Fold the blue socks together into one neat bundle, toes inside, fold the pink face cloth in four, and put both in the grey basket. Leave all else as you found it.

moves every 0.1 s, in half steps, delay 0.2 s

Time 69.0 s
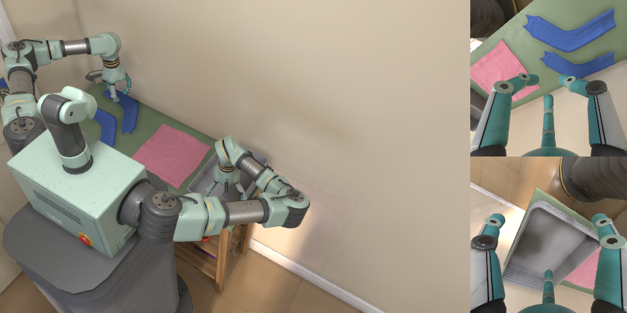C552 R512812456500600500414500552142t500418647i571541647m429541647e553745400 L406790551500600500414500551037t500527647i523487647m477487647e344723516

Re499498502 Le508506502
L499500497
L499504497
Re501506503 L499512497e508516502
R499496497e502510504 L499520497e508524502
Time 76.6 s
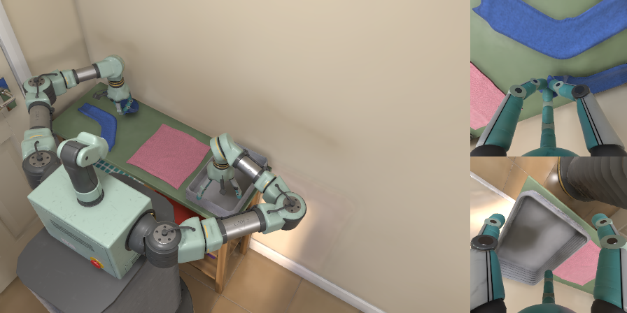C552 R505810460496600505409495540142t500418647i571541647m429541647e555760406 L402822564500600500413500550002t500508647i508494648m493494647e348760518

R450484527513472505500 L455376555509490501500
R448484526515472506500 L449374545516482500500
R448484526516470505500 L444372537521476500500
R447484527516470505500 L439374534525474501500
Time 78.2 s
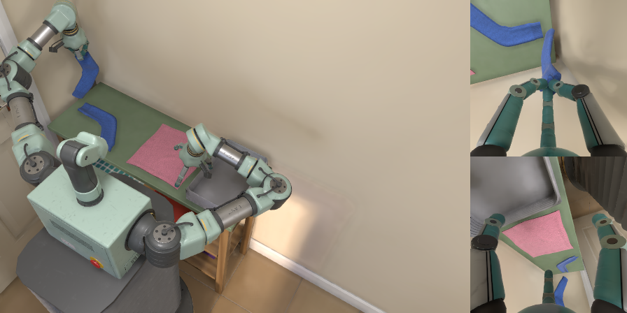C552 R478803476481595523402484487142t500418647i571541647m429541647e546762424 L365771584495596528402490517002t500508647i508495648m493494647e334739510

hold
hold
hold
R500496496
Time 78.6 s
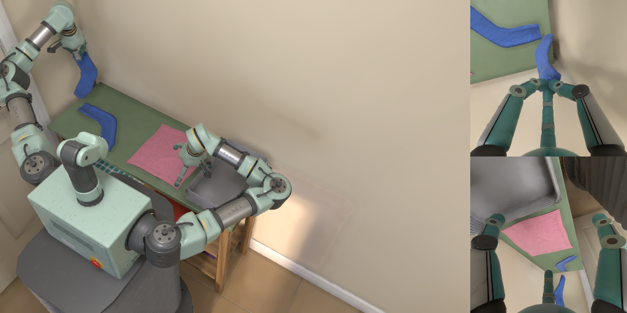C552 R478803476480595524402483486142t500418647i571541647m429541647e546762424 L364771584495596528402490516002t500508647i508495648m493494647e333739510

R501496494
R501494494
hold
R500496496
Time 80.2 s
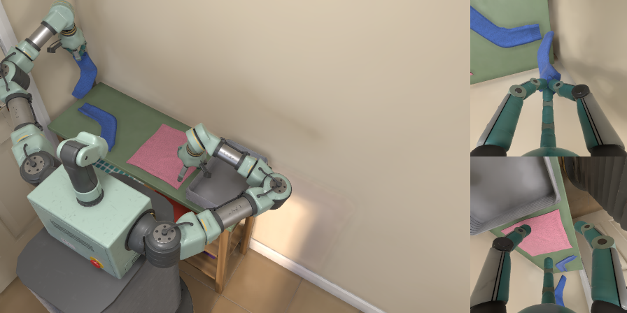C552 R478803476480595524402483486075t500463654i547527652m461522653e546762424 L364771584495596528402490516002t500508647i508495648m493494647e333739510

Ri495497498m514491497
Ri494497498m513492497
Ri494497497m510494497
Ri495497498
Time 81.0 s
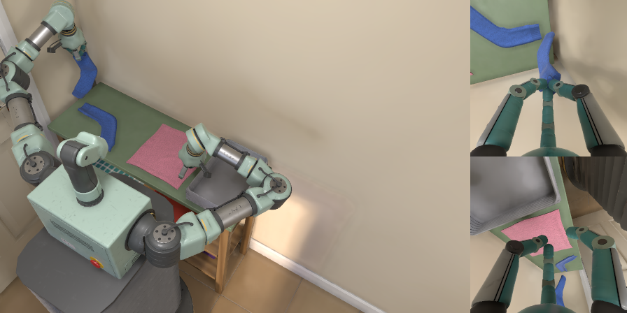C552 R478803476480595524402483486024t500490647i535520647m491505647e546762424 L364771584495596528402490516002t500508647i508495648m493494647e333739510

hold
hold
hold
hold
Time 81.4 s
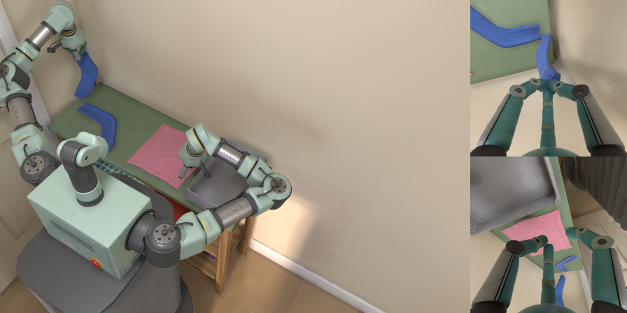C552 R478803476480595524402483486024t500490647i534520647m491505646e546762424 L364771584495596528402490516002t500508647i508495648m493494647e333739510

hold
hold
hold
hold
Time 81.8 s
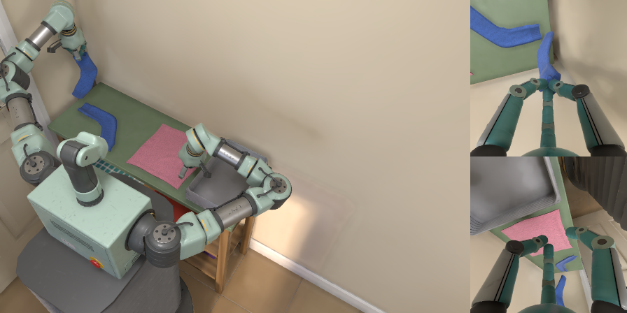C552 R478803476480595524402483486024t500490647i534520647m491505646e546762424 L364771584495596528402490516002t500508647i508495648m493494647e333739510

hold
hold
hold
hold
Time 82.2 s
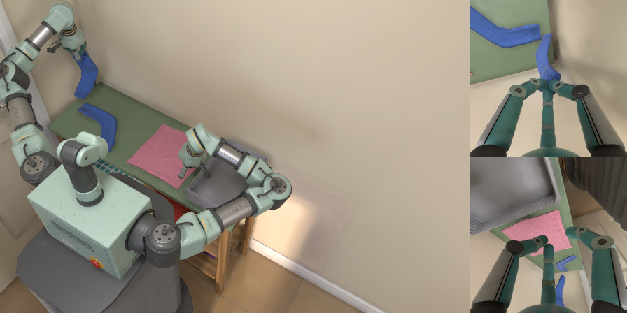C552 R478803476480595524402483486024t500490647i534520647m491505646e546762424 L364771584495596528402490516002t500508647i508495648m493494647e333739510

hold
hold
hold
hold
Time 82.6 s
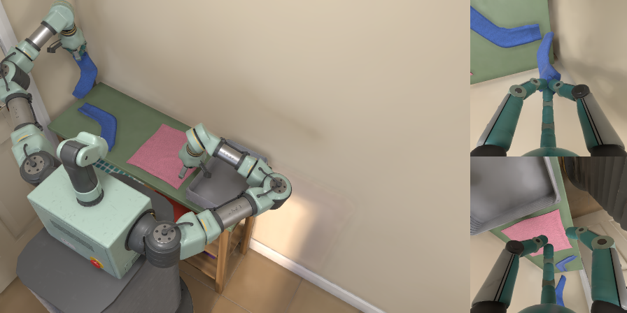C552 R478803476480595524402483486024t500490647i534520647m491505646e546762424 L364771584495596528402490516002t500508647i508495648m493494647e333739510

hold
hold
hold
hold
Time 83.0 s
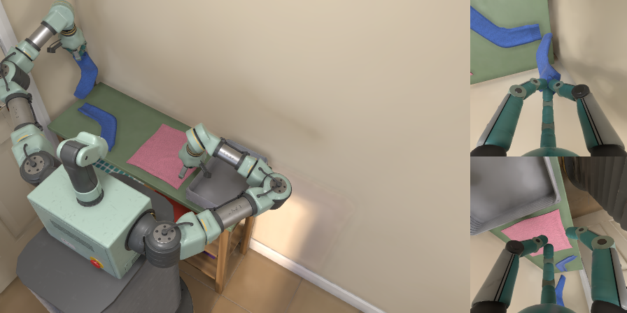C552 R478803476480595524402483486024t500490647i534520647m491505646e546762424 L364771584495596528402490516002t500508647i508495648m493494647e333739510

hold
hold
L506522490503502499500
L514546483e486520496
L528566468499502497500e479526493
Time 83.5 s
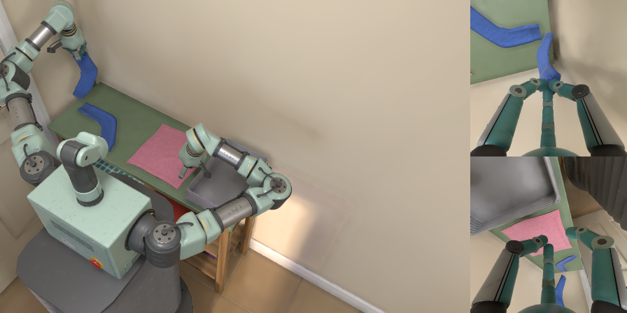C552 R478803476480595524402483486024t500490647i534520647m491505646e546762424 L364771584495596528402490516002t500508647i508495648m493494647e333739510

L541568457
L552564445495500497500
L559558437492500498500
L560552431491502499500
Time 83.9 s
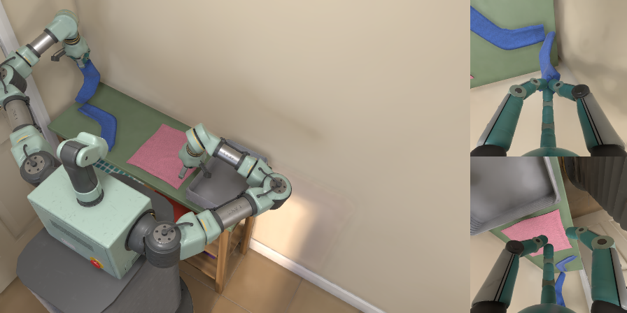C552 R478803476480595524402483486024t500490647i534520647m491505646e546762424 L367780580496596528402490517002t500508647i508495648m493494647e330743508

L561548429491504499500
L561544429493506500500
L562542427493506500500
L562542427493506500500
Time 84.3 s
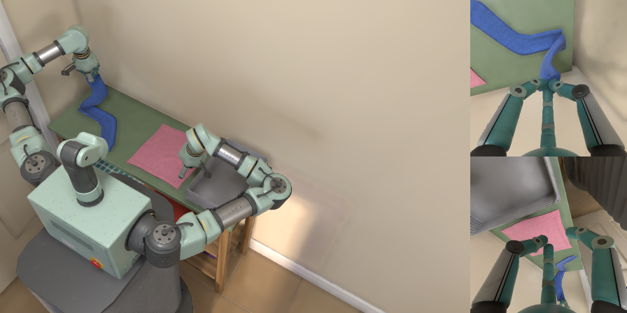C552 R478803476480595524402483486024t500490647i534520647m491505646e546762424 L377789571496597525402492518002t500508647i508495648m493494647e328745508

L563542426494508499500
L561542426494508499500
L557546424493508500500
L543552425491506499500
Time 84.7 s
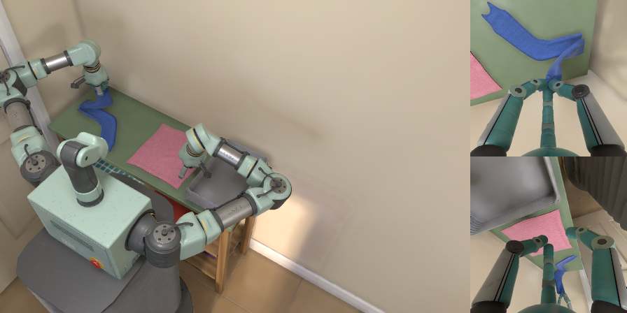C552 R478803476480595524402483486024t500490647i534520647m491505646e546762424 L387797560497598522403492522002t500508647i508495648m493494647e329747509

L527560428491506499500
L504568433489508498500
L485574438489508498500
L471576442487508499500
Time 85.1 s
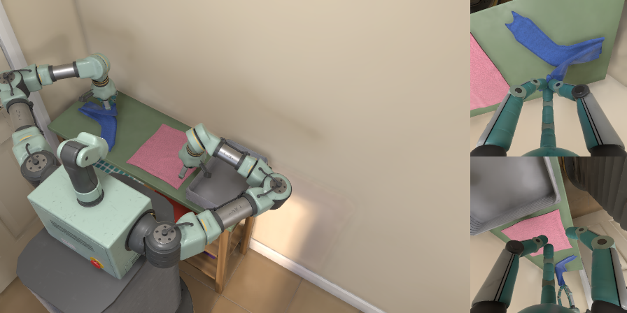C552 R478803476480595524402483486024t500490647i534520647m491505646e546762424 L394805548498598518404493526002t500508647i508495648m493494647e331749510

L466576446488506500500
L468572463489504498500
L474566485492500498500
L478554515497494498500
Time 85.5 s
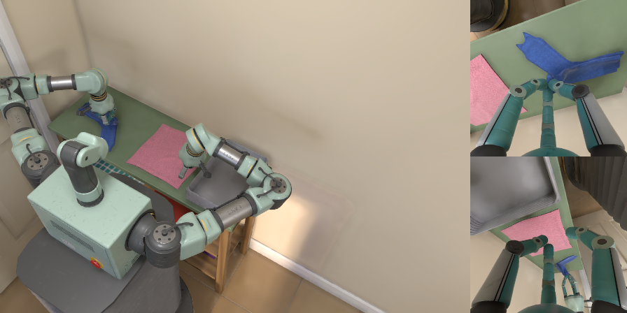C552 R478803476480595524402483486024t500490647i534520647m491505646e546762424 L391818539499599512405495530002t500508647i508495648m493494647e326754507

L483544538500490500500
L482530555504486500500
L482522563507482500500
L482516563508482498500
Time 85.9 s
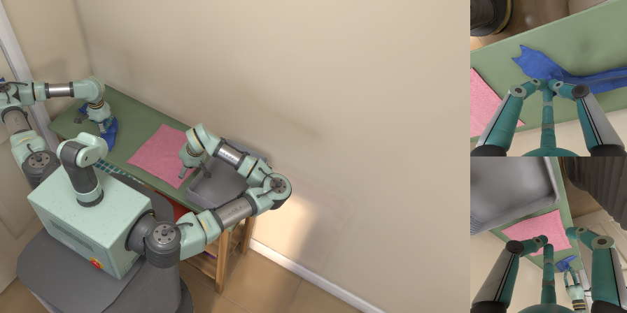C552 R478803476480595524402483486024t500490647i534520647m491505646e546762424 L387828539499600508404497529002t500508647i508495648m493494647e324758506

L483514557507484500500
L485512549507488500500
L487512546504490500500
L488514541504492500500e516504509
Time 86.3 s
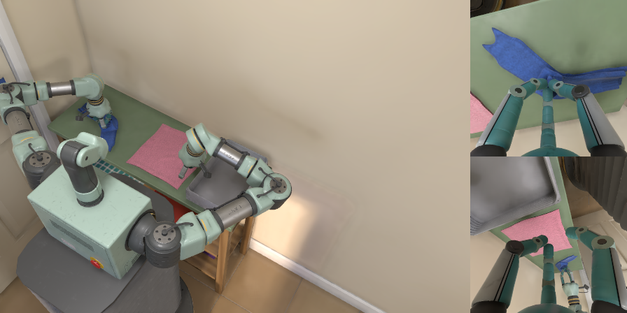C552 R478803476480595524402483486024t500490647i534520647m491505646e546762424 L385831549499599511402497520002t500508647i508495648m493494647e325760507

L489514540503492499500e517504510
L491510527e512502507
L496504514503496499500e509504505
Le505504503
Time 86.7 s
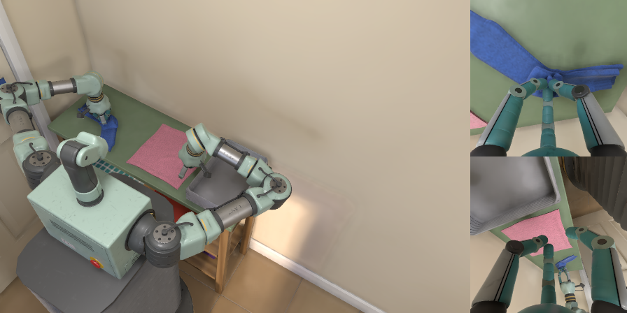C552 R478803476480595524402483486024t500490647i534520647m491505646e546762424 L382834557498599513401496515002t500508647i508495648m493494647e327761508

hold
hold
L499496497
hold
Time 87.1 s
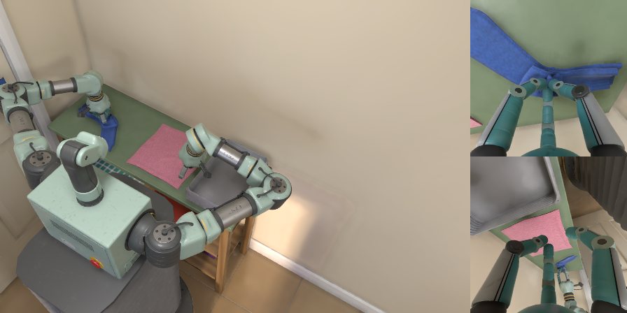C552 R478803476480595524402483486024t500490647i534520647m491505646e546762424 L382835559498599514401497513002t500508647i508495648m493494647e328761508

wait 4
Lt500494496i491506494m507506495
Lt500504499i503499500m496500500
hold
Lt500504499i503498500
Lt500504499i503498500m497498500
Lt500504500i503498500m497498500
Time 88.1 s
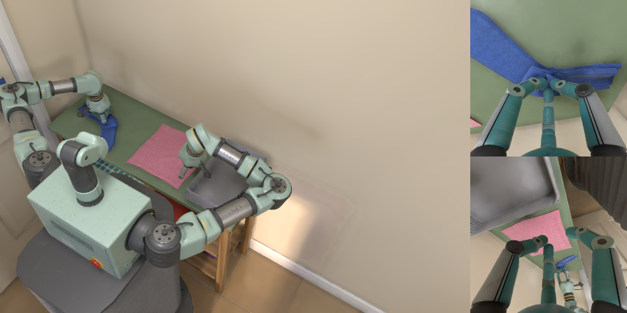C552 R478803476480595524402483486024t500490647i534520647m491505646e546762424 L382835559498599514401497513007t500512646i510494648m490494647e328761508

Lt500505500i503498500
Lt500506501i503498500m497498500
Lt500506501i503498500m497498500
Lt500507501i503498500m497498500
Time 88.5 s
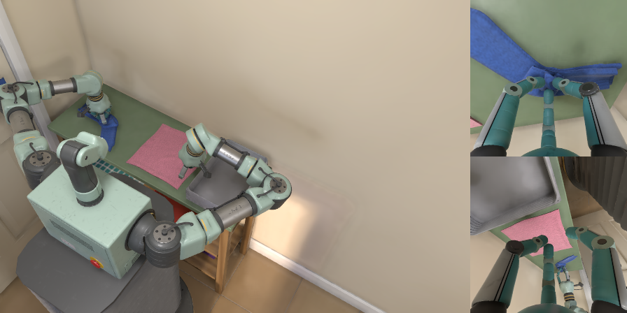C552 R478803476480595524402483486024t500490647i534520647m491505646e546762424 L382835559498599514401497513015t500517646i513492647m487493647e328761508

Lt500507501i503498500m497498500
Lt500505500i503498499m497498499
Li503498499m497498499
Li503499500m497498500
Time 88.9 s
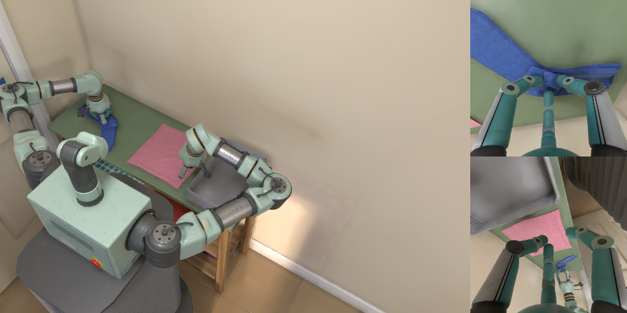C552 R478803476480595524402483486024t500490647i534520647m491505646e546762424 L382835559498599514401497513026t500525647i517490647m484491647e328761508

Lt500498500i503499500m496498501
L500492504
L496484514
L496466514500502500500
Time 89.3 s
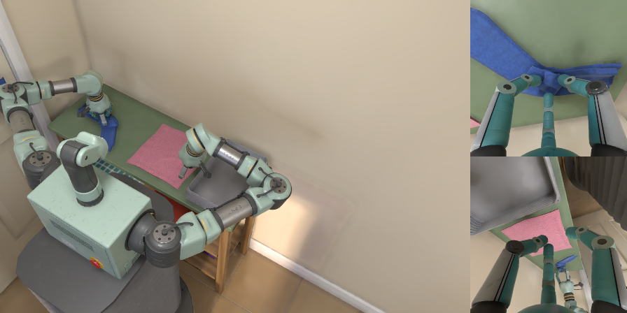C552 R478803476480595524402483486024t500490647i534520647m491505646e546762424 L382835559498599514401497513031t500526646i520489647m480489646e328761508

L500448504497504501500
L507448472496510500500
L515466435492518502500
L521486404490526501500
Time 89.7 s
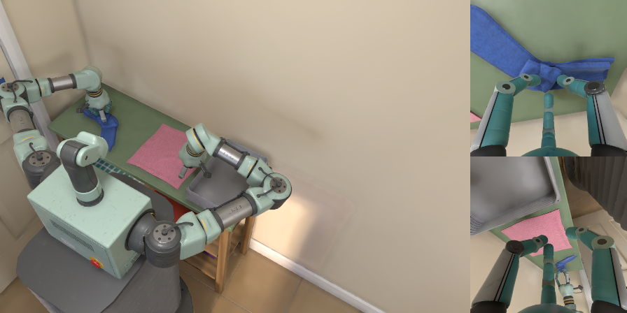C552 R478803476480595524402483486024t500490647i534520647m491505646e546762424 L381830561498599514401497514032t500524647i521488647m479488647e328760508

L523500388487530502500
L526506383486530501500
L524508382486530501500
L524508387486528501500
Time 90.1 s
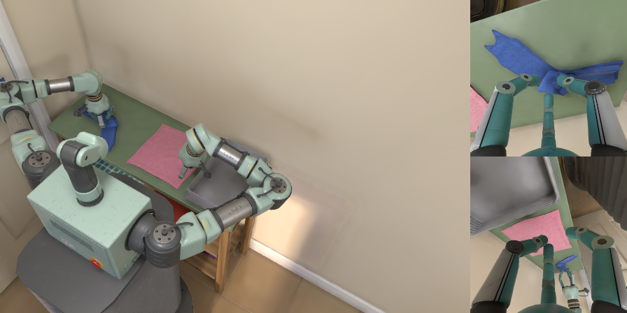C552 R478803476480595524402483486024t500490647i534520647m491505646e546762424 L385828547499600509404497527032t500524647i521488647m479488647e325759506

L523506396488526500500
L518504420491520499500
hold
L503498479
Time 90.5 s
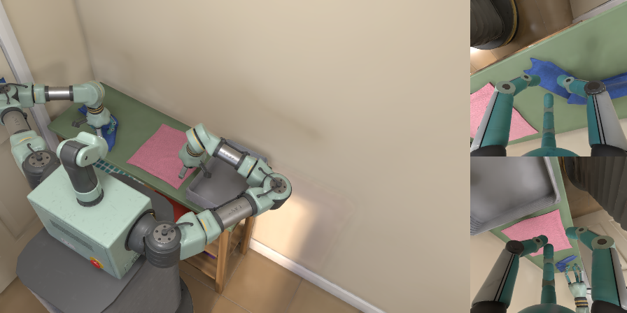C552 R478803476480595524402483486024t500490647i534520647m491505646e546762424 L388829530500600502409499542032t500524647i521488647m479488647e323759505

hold
hold
hold
L502520497
L502540497
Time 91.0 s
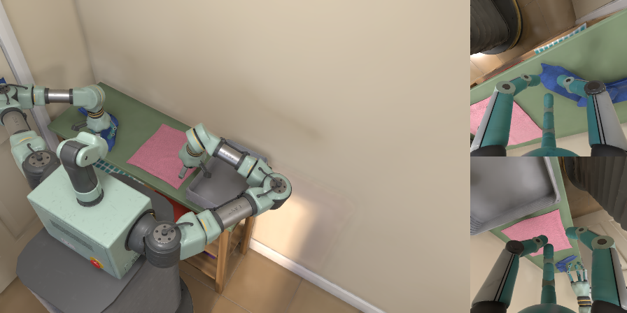C552 R478803476480595524402483486024t500490647i534520647m491505646e546762424 L389830526500600500411500545032t500524647i521488647m479488647e323759505

L502552497499500502500
L501546498
L501536498
L501530498e512510507
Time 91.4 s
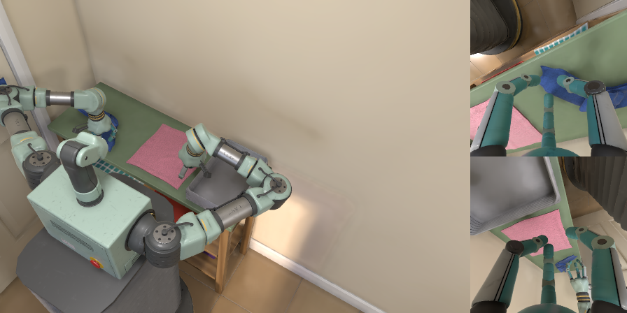C552 R478803476480595524402483486024t500490647i534520647m491505646e546762424 L389835526500600500411500545032t500524647i521488647m479488647e323761505

Le509506505
hold
L499502497
hold
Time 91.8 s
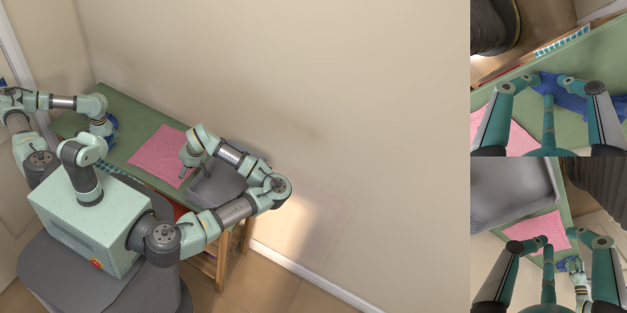C552 R478803476480595524402483486024t500490647i534520647m491505646e546762424 L389840526499600500411500545031t500524647i521488647m479488646e325763506

hold
Lt500496500i496502500m503502500
L500502500t500495500m504502500
Li495502500
L499502502t500496501i495503500m503502501
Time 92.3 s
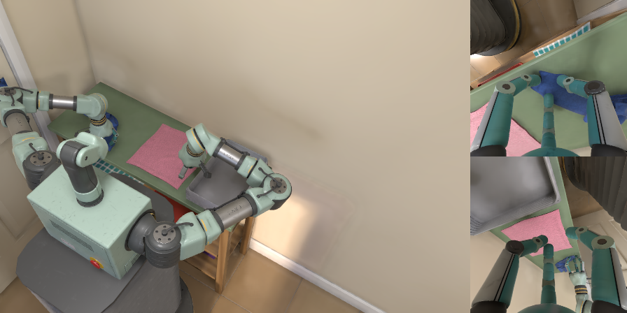C552 R478803476480595524402483486024t500490647i534520647m491505646e546762424 L389840526500600500411500545030t500524646i520488647m480489646e325763506

Lt500496501i495503500m503502501
Lt500496501i495503500m503502501
L500502500t500495500i495503500m504503500
L500502500t500495500i495503500m504503500
